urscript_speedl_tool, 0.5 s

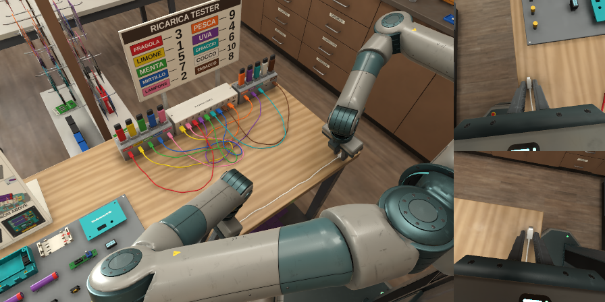R 419 861 634, 32 92 23, 58 0 -81, 23. L -55 861 299, -32 92 -23, -59 0 81, 19. Base. Camera 876, 1 80 60, 100 -1 0

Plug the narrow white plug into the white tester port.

speedl(in_tool([0.001, -0.001, -0.011, 0.00, -0.01, -0.01]), a=5) # right
rq_move(254) # right
speedl(in_tool([0.000, 0.002, -0.011, 0.00, 0.00, 0.01]), a=5) # left
rq_move(255) # left
set_base([0.000, 0.000, 0.000])
